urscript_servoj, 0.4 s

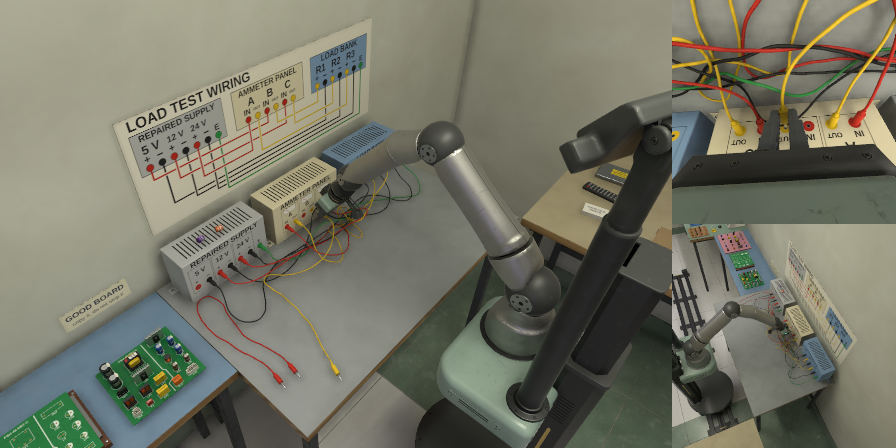R joints -1 42 -4 95 18 14 -19, 706 -15 867, 50 2 -87, -2 100 1, 10. Torso joints 489. Base. Camera -112 799 1868, 51 -54 -67, -73 -68 -1
servoj([-0.0144, 0.7285, -0.0682, 1.6625, 0.3198, 0.2401, -0.3307])
rq_move(231)
set_torso([0.489])
set_base([0.000, 0.000, 0.0000])

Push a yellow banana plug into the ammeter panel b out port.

servoj([-0.0528, 0.7663, -0.1103, 1.6190, 0.3201, 0.2477, -0.2931])
rq_move(255)
set_base([0.000, 0.000, 0.0001])
